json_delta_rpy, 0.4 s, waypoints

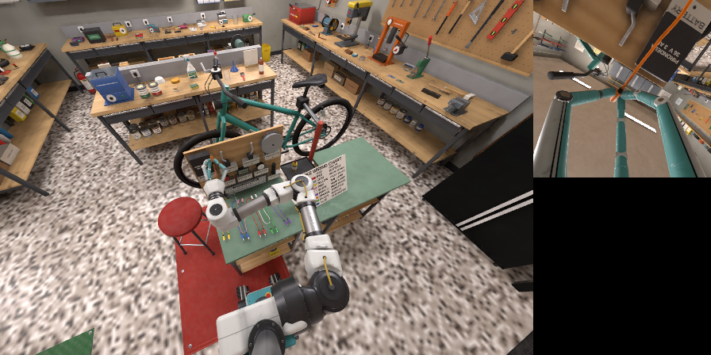R 623 64 540, 100 1 -7, -1 100 0, 5, tips 0 -19 198, 3 1 201, -4 0 200. Base. Camera 12 -26 1167, 57 -17 -80, -30 -95 -1

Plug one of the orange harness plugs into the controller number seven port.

{"arm": {"grip": 0.11, "thumb": {"thumb_x": 0.0, "thumb_y": 11.6, "thumb_z": -3.2}, "index": {"index_x": -21.3, "index_y": -11.1, "index_z": -10.2}, "middle": {"middle_x": 21.1, "middle_y": -9.2, "middle_z": -10.0}}}
